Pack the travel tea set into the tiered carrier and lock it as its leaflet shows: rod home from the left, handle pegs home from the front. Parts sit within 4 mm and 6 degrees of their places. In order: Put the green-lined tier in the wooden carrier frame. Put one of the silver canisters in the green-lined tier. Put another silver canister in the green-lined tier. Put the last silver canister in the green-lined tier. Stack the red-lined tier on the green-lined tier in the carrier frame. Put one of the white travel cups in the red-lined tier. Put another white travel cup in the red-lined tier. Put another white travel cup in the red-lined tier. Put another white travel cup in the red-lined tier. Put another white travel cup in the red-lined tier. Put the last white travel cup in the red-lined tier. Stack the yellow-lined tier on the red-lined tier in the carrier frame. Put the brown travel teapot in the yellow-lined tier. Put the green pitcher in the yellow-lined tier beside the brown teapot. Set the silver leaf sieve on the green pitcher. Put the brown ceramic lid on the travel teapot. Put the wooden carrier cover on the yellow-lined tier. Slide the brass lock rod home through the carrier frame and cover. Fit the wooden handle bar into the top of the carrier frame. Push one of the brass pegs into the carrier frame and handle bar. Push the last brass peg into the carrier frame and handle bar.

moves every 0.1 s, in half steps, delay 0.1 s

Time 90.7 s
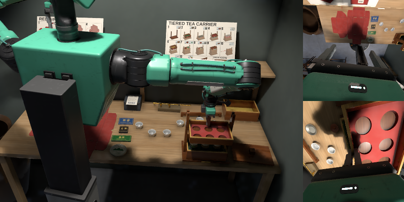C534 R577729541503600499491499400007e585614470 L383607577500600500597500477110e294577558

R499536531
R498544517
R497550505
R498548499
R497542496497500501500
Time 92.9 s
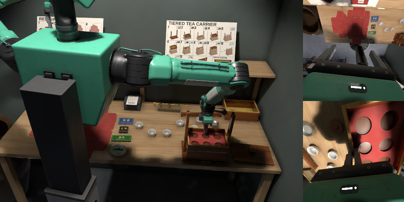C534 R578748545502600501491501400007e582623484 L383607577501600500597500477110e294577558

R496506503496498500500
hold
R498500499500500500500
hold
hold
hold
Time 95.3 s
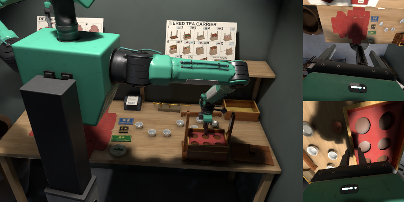C534 R578744546504600499493499400027e582621483 L383607577500600500597500477110e294577558

R503460567506472485540
R503494599508460477525
R505526618508452472500e466526602
R502540624509450471500e455534610
R502540624511448472500e448540606
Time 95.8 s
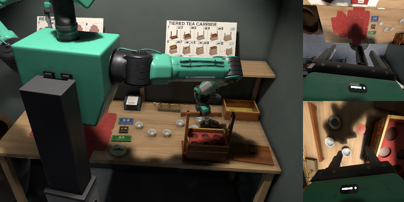C534 R580746576524596513534504406074e576624502 L383607578500600500597500477110e294577558

R502540619511448472500
R502536610510454473500
R498528588508464477500
R498518558506474485500
R499508527504486493500e482524513
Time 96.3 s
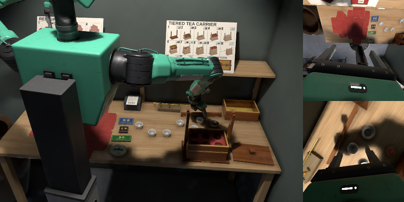C534 R580753598534590528563500423074e563635521 L382607577501600500597500477110e294577558

R501500507
hold
hold
hold
hold
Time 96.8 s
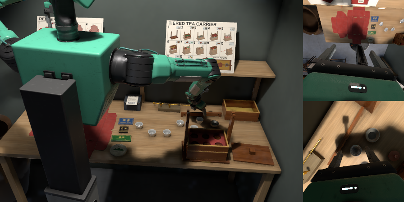C534 R580754600534589529565500424074e562636520 L382607577501600500597500477110e294577558

hold
R499498497
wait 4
R502498496
hold
hold
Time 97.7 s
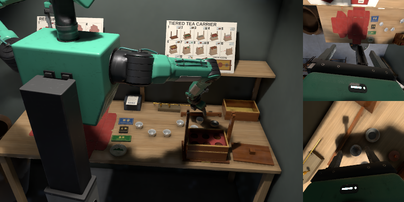C534 R581754600534589529565500424074e563636520 L382607577501600500597500477110e294577558

R499498497
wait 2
R501512498
R505534496
R503548495499500502500
R503548495
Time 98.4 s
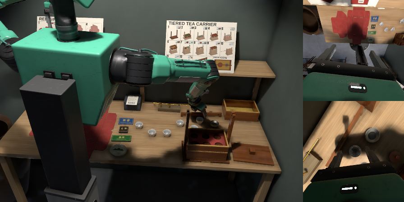C534 R582760599534589529565500424074e559641521 L382607577501600500597500477110e294577558

R499544497
R499540497
R497528496
hold
hold
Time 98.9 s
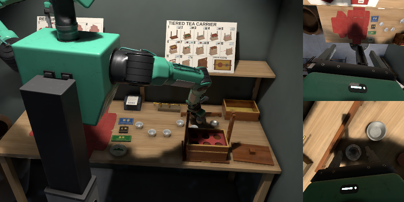C534 R582769599534590529565500424074e554649523 L382607577501600500597500477110e294577558

R499496497500500500470
hold
R499498497
R499498497500500500493
hold
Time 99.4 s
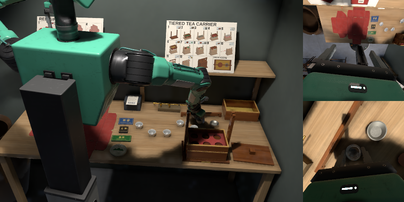C534 R582769599534590529565500424048e554649523 L382607577501600500597500477110e294577558

hold
R498470495500502500500
R499442486500508500500
R498432458500532500500
R493442428500556500500
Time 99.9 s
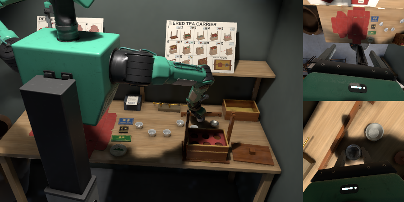C534 R582762597535590527560500420048e561641520 L383607577501600500597500477110e294577558

R493450412501570498500
R493454408500576500500e529470472
R499448413500580500500e524470477
R502440420500580500500
R504434425498580499500
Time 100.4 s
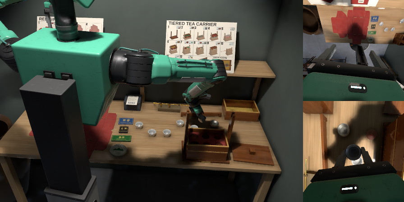C534 R581748575545589500498501400048e570631511 L382607577501600500597500477110e294577558

R506432426497580501500
R501440421499580502500
R497452412499580502500
R493470408497580501500
R488486403497580501500e518488458
